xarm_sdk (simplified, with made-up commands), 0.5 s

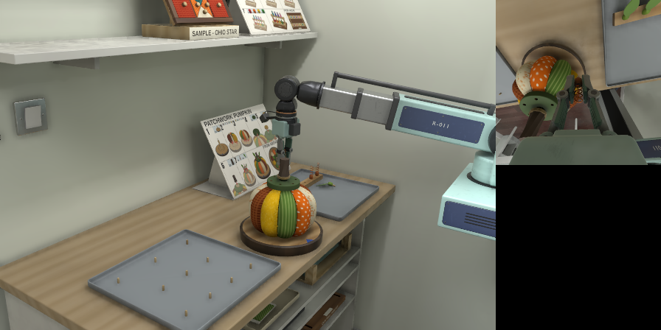R 628 209 199, 0 0 -100, -19 -98 0, 13. Base. Camera -81 1462 661, 53 -79 -32, -82 -56 2
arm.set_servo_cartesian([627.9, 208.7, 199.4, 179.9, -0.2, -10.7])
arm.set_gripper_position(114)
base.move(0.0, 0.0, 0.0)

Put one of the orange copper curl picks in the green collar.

arm.set_servo_cartesian([599.8, 305.5, 227.6, 180.0, 0.0, -13.5])
arm.set_gripper_position(3)
base.move(-0.2, 0.0, 0.0)
